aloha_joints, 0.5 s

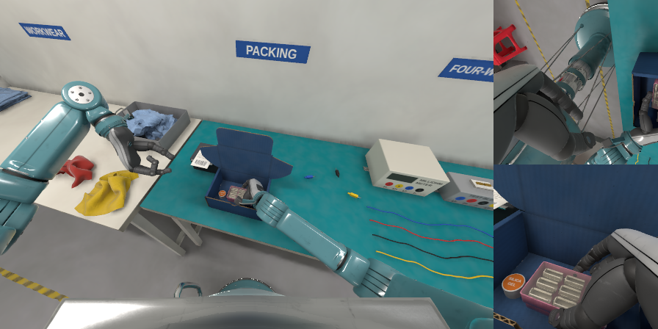R joints 21 14 -53 100 -9 -57 89, 456 21 39, 16 55 -82, 96 -27 0, 34, tips 16 13 124, 15 79 125, 6 45 62. L joints 53 46 -33 88 112 -113 161, 423 217 268, -1 -94 -34, 72 -25 65, 11, tips 15 -28 124, 15 -66 126, 6 -43 74. Torso joints 344. Base. Head 0 50. Camera 132 0 615, 64 0 -77, 0 -100 0
[0.926, 0.809, -0.574, 1.542, 1.946, -1.978, 2.816, 0.11, 0.015, -0.028, 0.124, 0.015, -0.066, 0.126, 0.006, -0.043, 0.074, 0.359, 0.243, -0.920, 1.743, -0.150, -0.991, 1.550, 0.36, 0.016, 0.013, 0.124, 0.015, 0.079, 0.125, 0.006, 0.045, 0.062, 0.344, 0.000, 0.000, 0.000, -0.001, 0.880]

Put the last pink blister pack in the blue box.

[0.926, 0.809, -0.574, 1.542, 1.946, -1.978, 2.816, 0.12, 0.016, -0.028, 0.124, 0.015, -0.066, 0.126, 0.006, -0.044, 0.075, 0.373, 0.247, -0.907, 1.818, -0.119, -1.069, 1.522, 0.42, 0.016, 0.007, 0.124, 0.015, 0.085, 0.125, 0.006, 0.045, 0.063, 0.344, 0.000, 0.000, 0.000, -0.001, 0.880]
